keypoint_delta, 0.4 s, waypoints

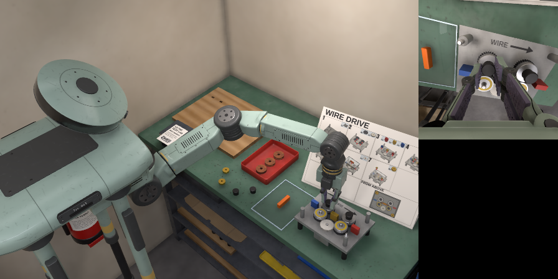R 277 1224 1029, 0 100 0, 82 0 -57, 22. Camera 1335, -7 66 75, 99 10 0

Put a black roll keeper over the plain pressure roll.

R500499500490500507510500493
